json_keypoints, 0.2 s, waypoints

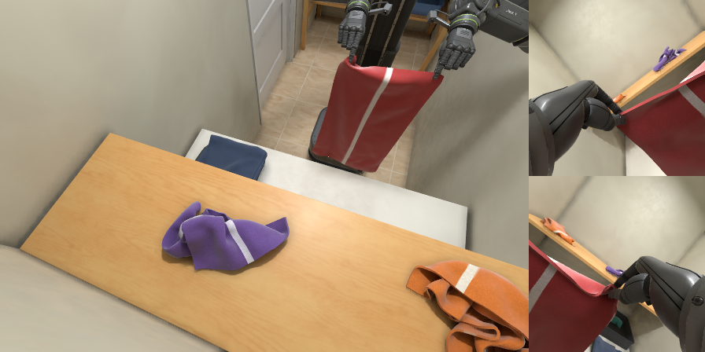R 580 -71 497, 61 9 -79, 79 0 62, 0, tips 13 37 104, 13 49 106, 5 38 53, -8 36 47, -18 35 42. L 579 150 496, 61 -9 -78, -79 0 -62, 0, tips 12 -33 105, 14 -42 105, 5 -38 53, -8 -36 47, -18 -35 42. Base. Camera 1236 -38 1009, -41 -22 -89, -36 93 -6
{"right": {"points": [506.1, -80.7, 591.5, 571.8, -70.5, 491.1, 587.6, -70.5, 503.4], "thumb": [12.5, 36.8, 104.2], "index": [13.1, 49.2, 106.5], "middle": [5.4, 37.5, 52.8], "ring": [-8.2, 35.9, 46.8], "little": [-18.4, 34.9, 42.4]}, "left": {"points": [505.9, 161.2, 590.4, 571.6, 150.4, 490.0, 587.3, 150.5, 502.3], "thumb": [12.0, -33.0, 104.5], "index": [14.4, -42.2, 105.2], "middle": [5.2, -37.7, 53.2], "ring": [-8.1, -36.1, 46.6], "little": [-18.3, -35.1, 42.3]}, "base": [0.0, 0.0, 0.000]}

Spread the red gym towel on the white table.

{"right": {"points": [506.2, -80.8, 558.6, 572.0, -70.5, 458.2, 587.7, -70.5, 470.5], "thumb": [19.6, 75.7, 76.3], "index": [24.2, 5.1, 75.4], "middle": [5.3, 37.3, 52.9], "ring": [-8.2, 36.0, 46.6], "little": [-17.9, 34.2, 43.0]}, "left": {"points": [506.1, 161.1, 557.5, 571.7, 150.4, 457.1, 587.5, 150.4, 469.4], "thumb": [19.3, -73.7, 76.6], "index": [23.9, -3.0, 73.8], "middle": [5.2, -37.7, 53.1], "ring": [-8.2, -35.8, 46.8], "little": [-17.9, -34.7, 42.6]}, "base": [0.2, 0.0, 0.000]}
